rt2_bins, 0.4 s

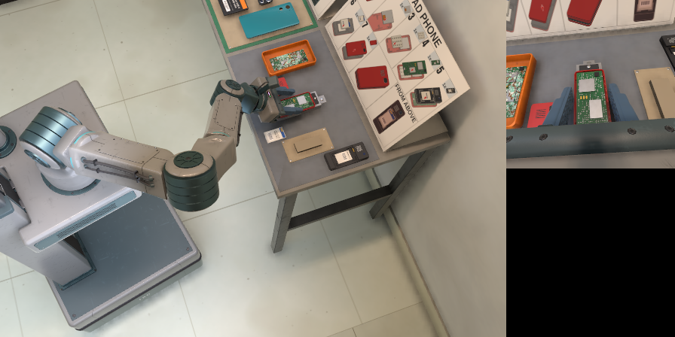R 634 -124 48, 79 -18 -58, -22 -98 0, 48. Base. Camera 158 -659 1397, 20 30 -93, 85 -52 1

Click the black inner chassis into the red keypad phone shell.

0 134 81 140 129 129 128 132 128 128 128
